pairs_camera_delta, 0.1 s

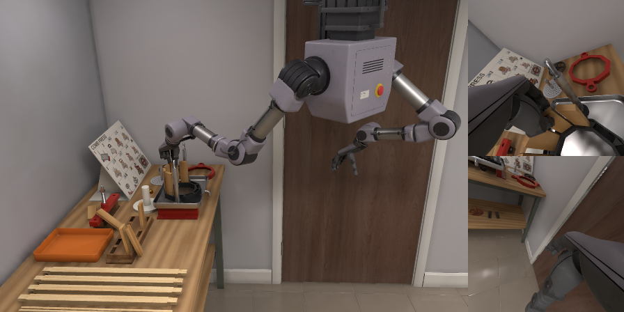R 509 68 1806, -2 98 21, -67 -17 73, 96, tips 15 -12 123, 26 105 124, 5 106 125, -16 106 122, -40 102 103. L -269 38 1748, 3 93 37, 50 31 -81, 5, tips 15 -35 124, 21 -55 125, 5 -54 125, -12 -43 55, -28 -40 51. Base. Camera 815, -3 -93 -36

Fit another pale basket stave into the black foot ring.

R: position x=+0 y=+0 z=+0 thumb thumb_x=+0 thumb_y=+0 thumb_z=+0 ring ring_x=+0 ring_y=+0 ring_z=+0 | L: position x=+0 y=+0 z=+0 grip=-5 thumb thumb_x=+0 thumb_y=-4 thumb_z=-1 index index_x=+0 index_y=+2 index_z=+0 middle middle_x=+0 middle_y=+1 middle_z=-1 ring ring_x=+0 ring_y=+0 ring_z=+0 little little_x=+0 little_y=+0 little_z=+0
